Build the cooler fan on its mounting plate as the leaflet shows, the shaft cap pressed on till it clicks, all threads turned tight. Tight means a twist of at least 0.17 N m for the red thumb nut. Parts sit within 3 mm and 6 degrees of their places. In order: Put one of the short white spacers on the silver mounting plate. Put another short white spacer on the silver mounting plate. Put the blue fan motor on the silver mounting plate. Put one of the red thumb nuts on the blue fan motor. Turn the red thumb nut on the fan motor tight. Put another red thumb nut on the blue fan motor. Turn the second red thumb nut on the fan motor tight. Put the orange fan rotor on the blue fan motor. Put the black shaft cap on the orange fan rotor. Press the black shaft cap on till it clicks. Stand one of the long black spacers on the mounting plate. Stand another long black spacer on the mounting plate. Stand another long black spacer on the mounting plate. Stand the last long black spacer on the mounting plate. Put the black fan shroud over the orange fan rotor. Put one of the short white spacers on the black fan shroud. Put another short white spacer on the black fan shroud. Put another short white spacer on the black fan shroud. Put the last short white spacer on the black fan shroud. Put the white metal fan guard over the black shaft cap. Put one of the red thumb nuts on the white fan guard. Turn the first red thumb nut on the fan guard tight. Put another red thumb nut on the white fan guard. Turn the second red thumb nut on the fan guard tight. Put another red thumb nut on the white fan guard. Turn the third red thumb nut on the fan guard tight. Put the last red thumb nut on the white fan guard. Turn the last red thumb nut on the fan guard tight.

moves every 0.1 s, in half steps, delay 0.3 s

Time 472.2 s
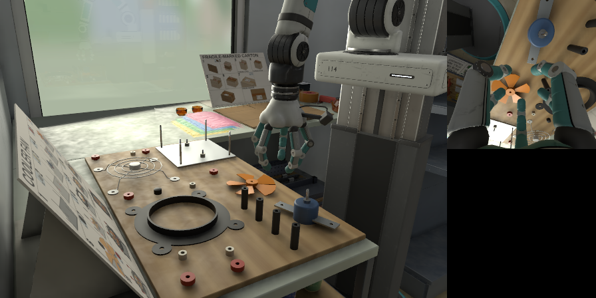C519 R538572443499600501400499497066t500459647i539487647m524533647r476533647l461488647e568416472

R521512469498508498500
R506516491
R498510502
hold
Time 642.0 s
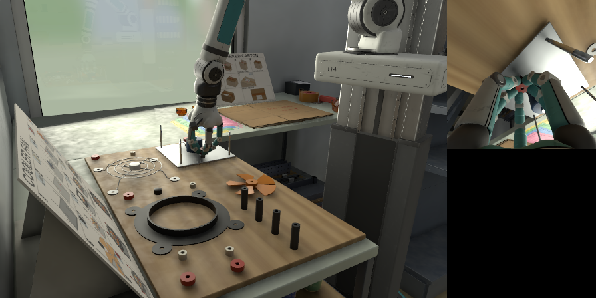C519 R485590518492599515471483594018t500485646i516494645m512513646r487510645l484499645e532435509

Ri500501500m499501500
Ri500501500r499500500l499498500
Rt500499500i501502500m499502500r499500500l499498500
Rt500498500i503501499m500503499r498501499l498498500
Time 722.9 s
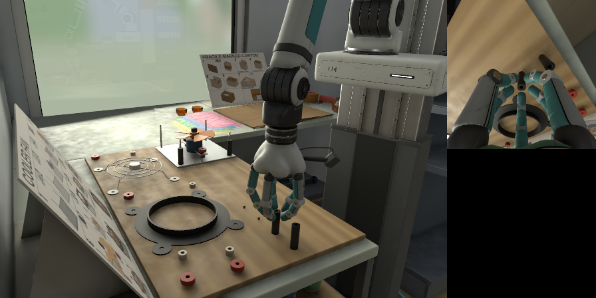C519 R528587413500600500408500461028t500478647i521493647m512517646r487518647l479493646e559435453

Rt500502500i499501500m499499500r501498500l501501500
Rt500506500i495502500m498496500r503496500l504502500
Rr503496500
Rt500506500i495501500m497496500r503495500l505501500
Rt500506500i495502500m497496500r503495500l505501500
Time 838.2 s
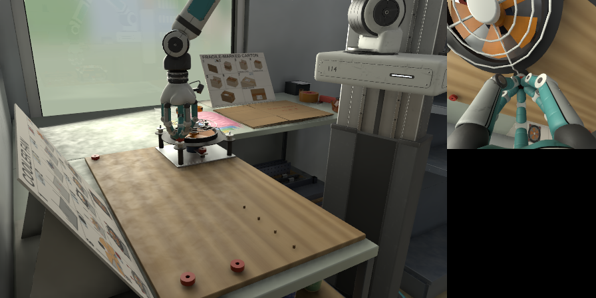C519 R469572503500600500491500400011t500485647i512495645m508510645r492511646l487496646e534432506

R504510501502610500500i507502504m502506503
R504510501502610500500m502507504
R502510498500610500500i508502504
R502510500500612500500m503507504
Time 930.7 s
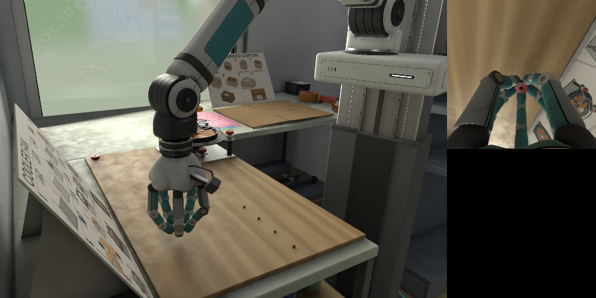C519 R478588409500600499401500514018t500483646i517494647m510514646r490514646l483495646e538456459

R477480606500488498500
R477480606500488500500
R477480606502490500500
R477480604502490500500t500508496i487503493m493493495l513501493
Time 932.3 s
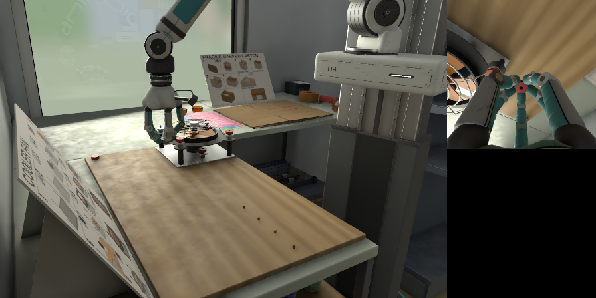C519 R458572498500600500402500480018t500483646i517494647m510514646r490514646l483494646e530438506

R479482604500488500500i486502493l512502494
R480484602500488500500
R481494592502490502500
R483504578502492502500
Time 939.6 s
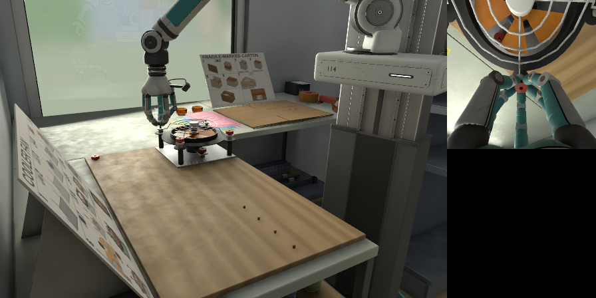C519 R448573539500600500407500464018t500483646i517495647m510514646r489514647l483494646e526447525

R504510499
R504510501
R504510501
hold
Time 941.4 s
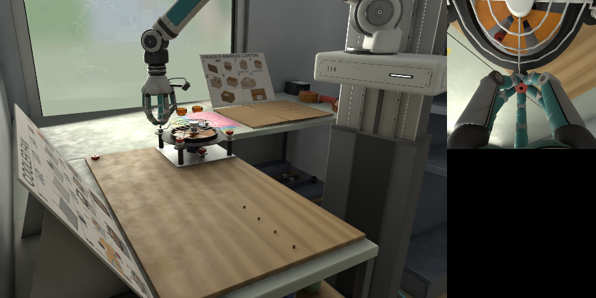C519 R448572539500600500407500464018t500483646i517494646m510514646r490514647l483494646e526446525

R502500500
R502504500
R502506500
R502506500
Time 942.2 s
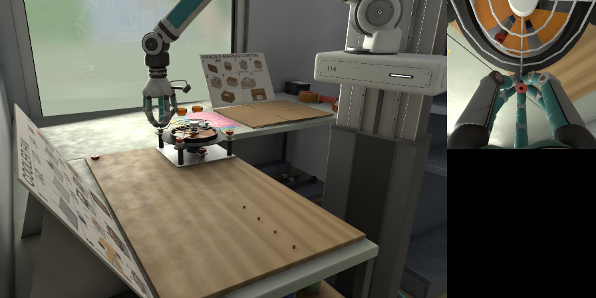C519 R448575540500600500407500464018t500483646i517494646m510514646r490514647l483494646e526447525

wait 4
R504500499
hold
Rt500508496m493492494r507491494
hold
Rt500506497i490502495m495494496r505493496l510502495
Rt500502499i496501499m498498499r502498499l503501499
Rt500499500i501500500m500500501r500501500l500499500
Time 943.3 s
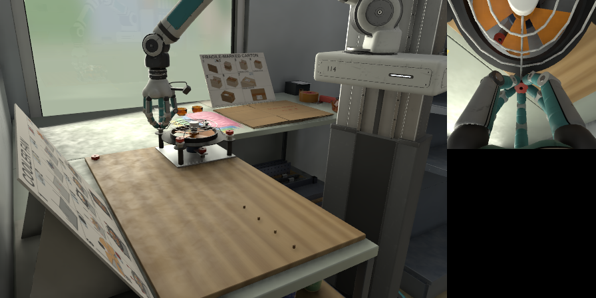C519 R448575540500600500407500464021t500482646i518494647m511515647r489515647l482494647e526448525

Rm501500500l500499500
Rt500499500m501501500r500501500l500499500
Rt500499500i501499500l499499500
Rt500497500i502499500m501502500r499502500l498499500
Rt500498500r499502499l498499499
Rt500499500
hold
R502494500i501500500m501501500r499501500
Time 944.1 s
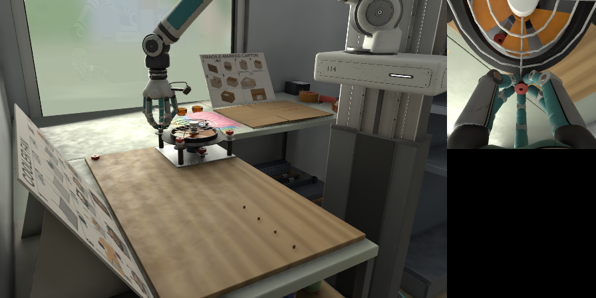C519 R448576540500600500407500464025t500479646i519493647m512516647r488517647l480493647e526448525

R500478500t500499501
R500466500500492500500t500500501i498501500m499498500r501499501l500500501
R500472500500456500500t500504500i495502500m497496500r503497500l503501501
R502488500500418500500t500505500r503496500
R502498500500398500500t500505500i495502500m497496500r503495500l505502500
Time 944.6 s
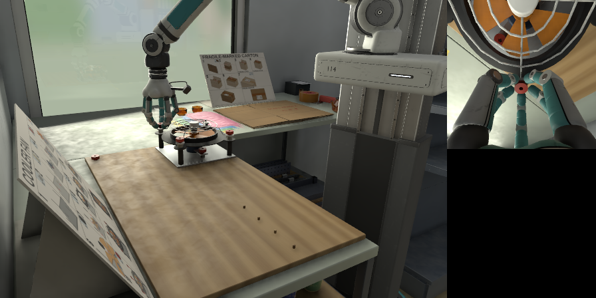C519 R448573540500600500407500463027t500478647i520493647m513517647r487518646l479493646e527446525

R502498500500394502500t500504500r503496500l506502500
R504498499500394502500t500503499i495501498m497496498r503496498l505502498
R504496499500394500500t500509495i487504492m491488492r508489492l513504492
R502498500500394500500t500502500i498501499m498498499r502498499l503501499
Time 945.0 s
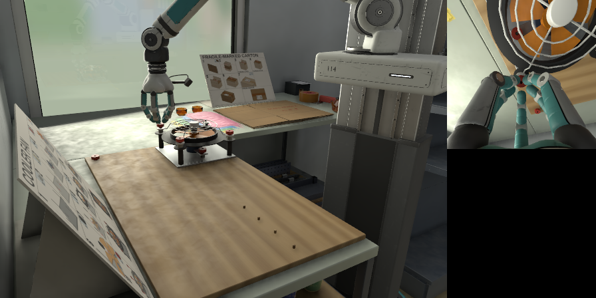C519 R448571540500600500444500417017t500484647i515495647m510513647r490514647l482494647e527445525

R502498500500394500500t500499501i503499502m502502502r499502502l498500502
R502498500500394500500
R502496500500394500500l499500501
R504498501500394502500
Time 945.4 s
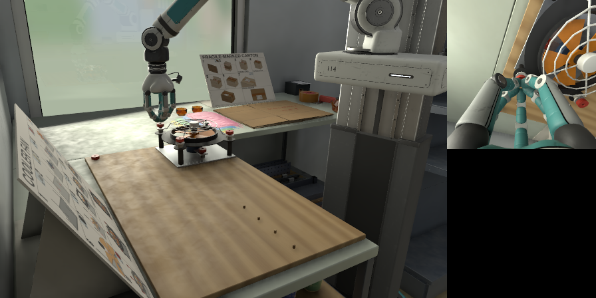C519 R448571540500600500518500402008t500487646i511496645m507509645r493510645l488496645e527445525

R504500501500402502500
R504510499500438500500
R502518498500484500500
R502514500500540500500
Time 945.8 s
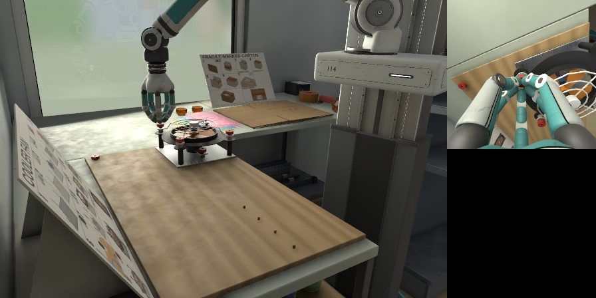C519 R448571540500600500582500443011t500486646i513495647m508511647r492511646l486496647e527445525

R502510498500584500500
R502510498500604500500
R502510498500610500500
R502510498500610500500i503500502l500499500
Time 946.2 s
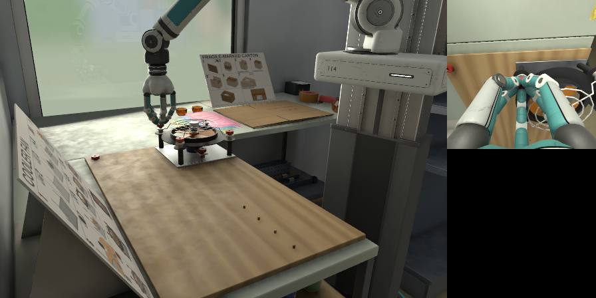C519 R448572540500600500585500448012t500486646i512496645m509511647r492512647l486496647e526446525

R503510496500610500500m499501499r499499500
R503510496500610502500
R502510498500610502500i504500503
R500510498498610500500
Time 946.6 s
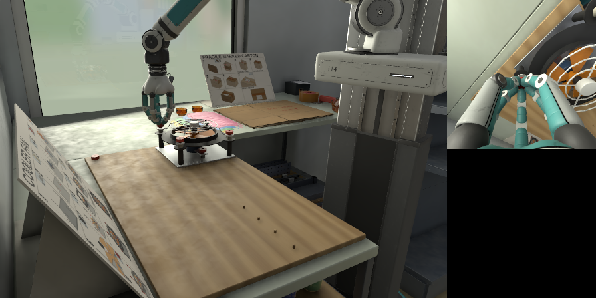C519 R448572540500600501516500401012t500486646i512496645m509511647r492512647l486496647e526447525

R500510498498610500500m500500501
R500510498500610500500i505501504
R502510498500610500500
R502510498500610500500i506501504r500501500
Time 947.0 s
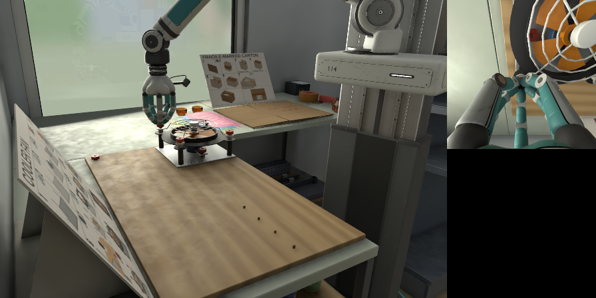C519 R448572540500600500441500419012t500486646i512495645m508512646r491511647l486495647e526447525

R502510500502612500500i507501504l501500500
R500510500502612500500i508501504
R502510500500610500500l501500500
R502510500500610500500i509501504
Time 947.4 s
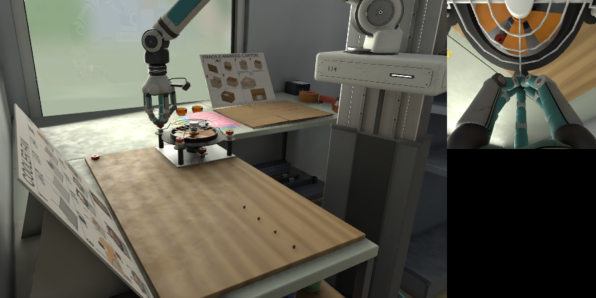C519 R448572540500600500401500485012t500486646i511495646m508512647r491511647l486495647e526447525

R502510500500610500500i510501504l501501499
R502510500502610500500
R502510500502610500500i511501505
R502510500500610500500
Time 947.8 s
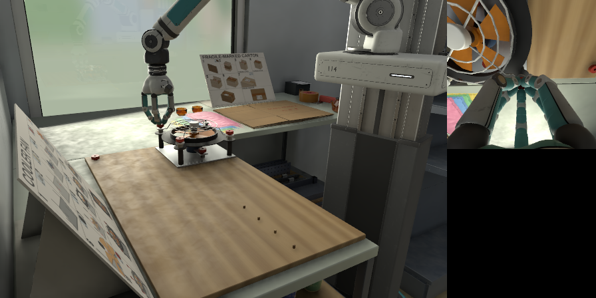C519 R448572540500600500420500561013t500486646i511496646m508512647r491512647l486495647e526447525

R502510500500610500500i512500505l502500500
R502510500500610500500r501499500
R502510500500610498500
R502510500500610498500i513500506
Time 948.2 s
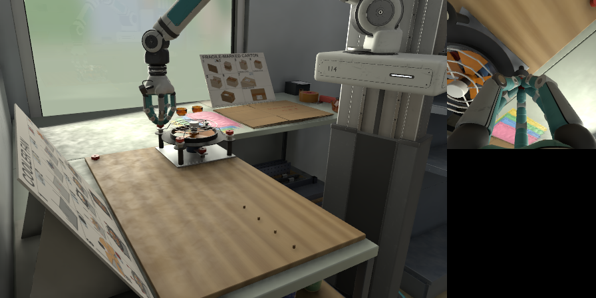C519 R448572540500600500487500599013t500486646i511496645m508512647r491512647l486496647e526446525

R502510500500610500500i513499506m500499499l501500499
R504510501500610500500
R504510501500610500500i514499506
R504510501500610498500
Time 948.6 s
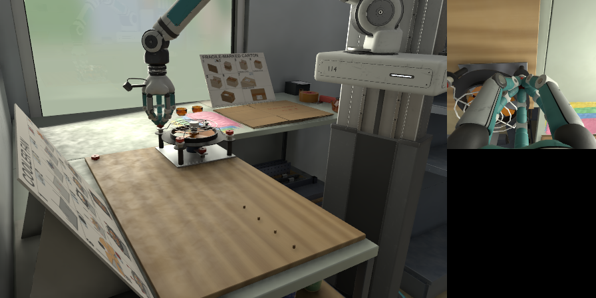C519 R448572540500600500561500579013t500486646i512497646m508512647r492512647l487496647e526446525

R504510499500584498500i514498506r500498499
R504510499500540500500i515498506l500499500
R504510499500512500500m499498499l499500500
Rm498498499r500498499
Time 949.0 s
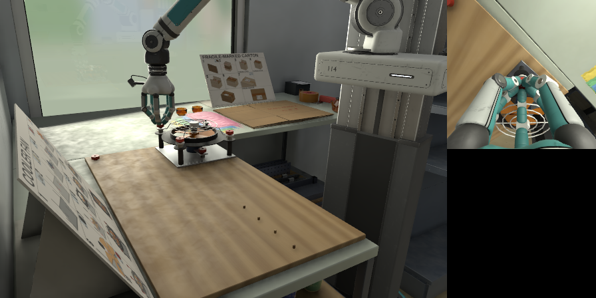C519 R448572540500600500599500514013t500486646i512497646m509512647r492512647l487496646e526446525

R504510501i515497506
Rm497498499
R504504501i515497507
R504496501
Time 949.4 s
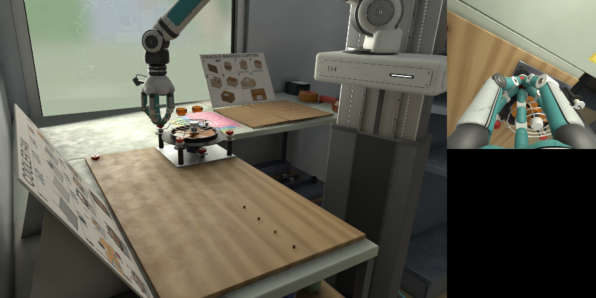C519 R448572540499600501600501504013t500486646i513497646m510512647r492511647l487496646e526446525

R504492501498474500500r500500501
R502494502498432500500i503499501r500501500
R502496500500402500500i491501496m501500500r500501500
R504498499500394500500i488501495
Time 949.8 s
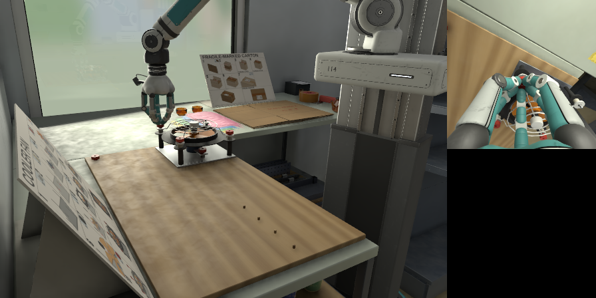C519 R448572540500600501600500506011t500486646i523495651m508511647r492510646l486496646e527446525

R504498499500392500500i491501496
R502496500500392500500m500501500
R502498500500392500500
R502498500500392500500
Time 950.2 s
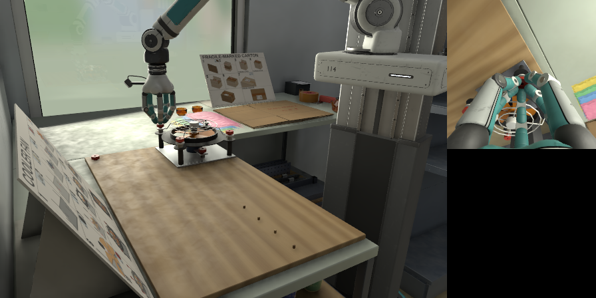C519 R448572540500600500579500562011t500486646i518495649m508511646r492511646l486496646e527446525

R504498501500392500500
R504498501500394500500
R502498500498394500500
R502498500498392500500
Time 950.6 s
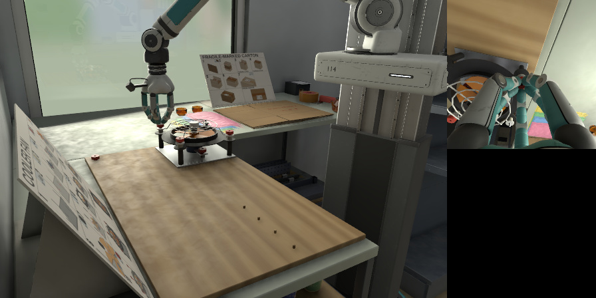C519 R448572540500600500501500600012t500486646i514495647m508511646r492511646l486496646e527446525

R502498500500392500500
R502498498500392500500
R502496498500392500500
R504498501500392502500
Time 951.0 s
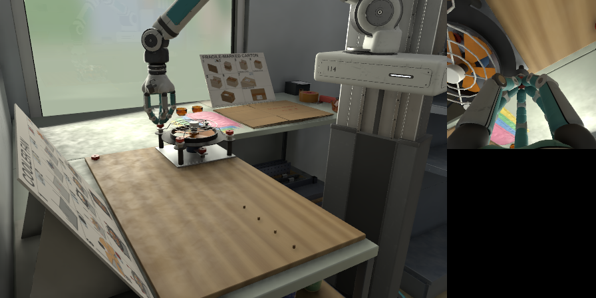C519 R448572540500600500430500571012t500486646i514495647m508511646r492511646l486496646e527446525

R504498501500394502500
R504498501500394500500
R502498500500392500500
R502498500500392500500
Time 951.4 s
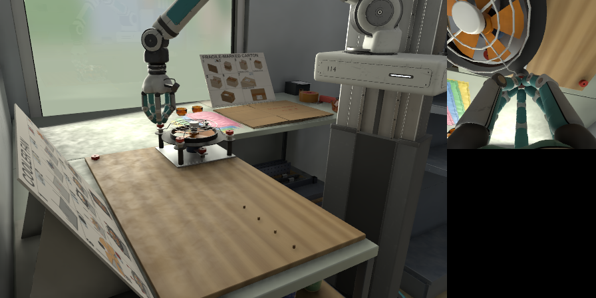C519 R448572540500600500400500500012t500486646i514495647m508512646r492511646l486496646e527445525

R502498500500392500500
R502498498500392500500
R502498498500392500500
R502496500500394500500
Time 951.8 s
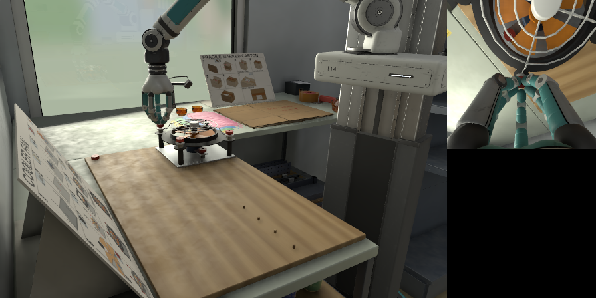C519 R448572540500600500430500429012t500486646i514495647m508512646r492511646l486496646e527446525

R504496501500394500500
R504498501500392502500
R502498500500392502500
R502498500500392500500
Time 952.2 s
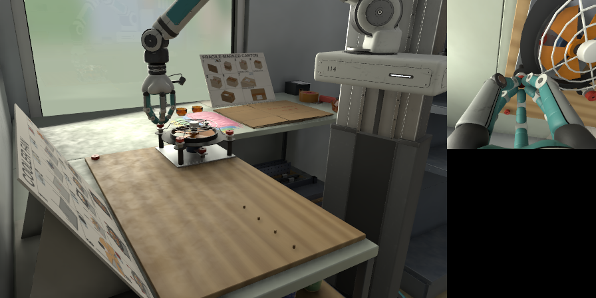C519 R448572540500600500501500400012t500486646i514495647m508512646r492511646l486496646e527446525

R502498498500392500500
R504500499500406500500
R504508501500446500500
R502514500500494500500
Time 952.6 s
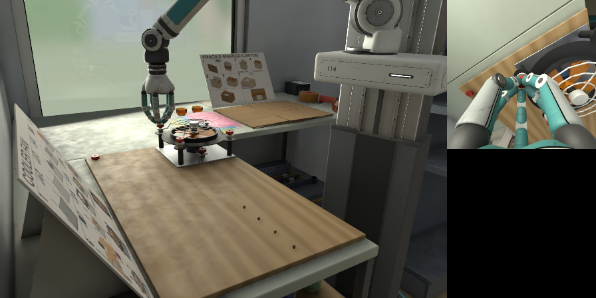C519 R448572540500600500572500431012t500486646i514495647m508512646r492511646l486496646e527446525

R502512498500550502500
R502512498500590502500m501500501
R502512498500608500500
R502512498498610500500i502500501
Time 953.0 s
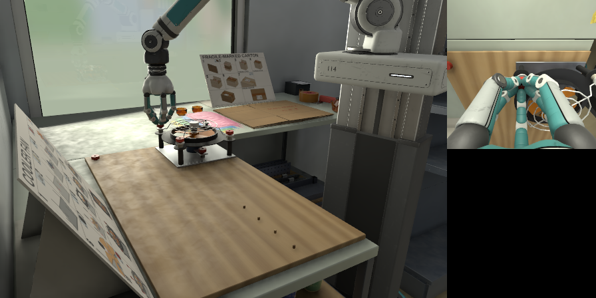C519 R448572540500600500588500452012t500486646i513496646m508511646r491512647l486496646e526446525

R503510496498610500500
R502510498500610500500
R500510498500610500500i503501502m501502502
R500510498500610500500
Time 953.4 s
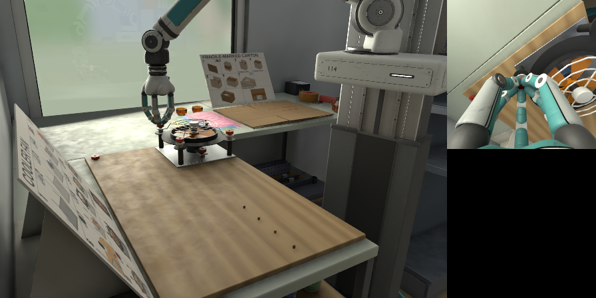C519 R448573540500600500531500405012t500486646i512495646m508510646r491512646l486496646e526447525

R502510498500612500500m501503502
R502512498500610500500i503502502
R502510498500610500500m502504502
R502510498502610500500m502504503
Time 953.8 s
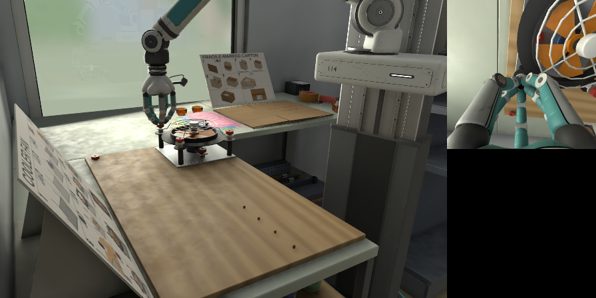C519 R448572540500600500454500411011t500486646i513495646m508510646r491512646l486496646e526447525

R502510498502610500500m503505503
R502510498500610500500
R502510500500612500500i505503503
R502510500500612500500m504506503
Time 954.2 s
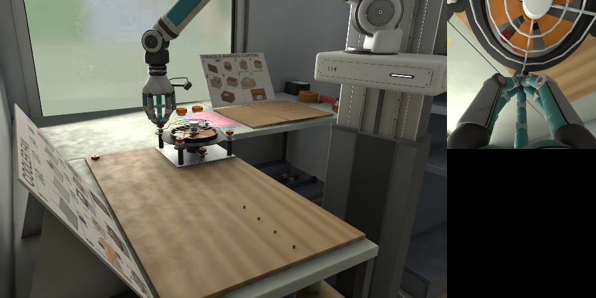C519 R448573540500600500405500470011t500486646i512495646m507510646r491512646l486496646e526447525

R502510498500610500500i506503503
R502510500500610500500
R500510500502610500500i507502503m505506503
R500510500500610498500m505506504
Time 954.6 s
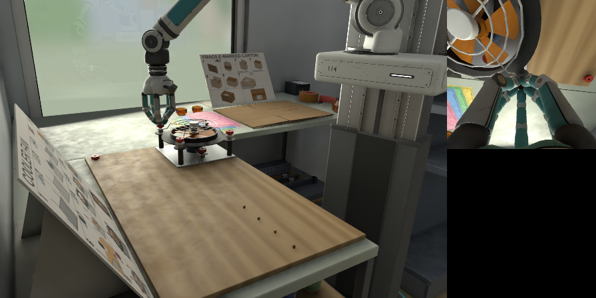C519 R448573540500600500412500547012t500486646i511495646m507510646r491512647l486496646e526446525

R502510500500610500500i508502503r501499500
R502510500500610500500m506506504
R502510500500610498500
R502510500500610498500i508501503r501498499
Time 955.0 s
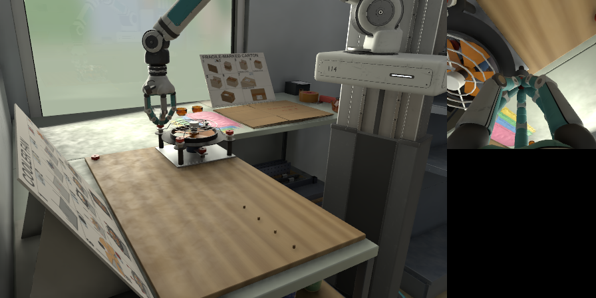C519 R448573540500600500472500596012t500486646i511496646m507511646r491513647l486496646e526446525

R504510501500610500500i500499500
R504510499500610500500i496498498l501500500
R502510498498610500500i495498498m506507505
R502510498498610500500m506508505r500498499
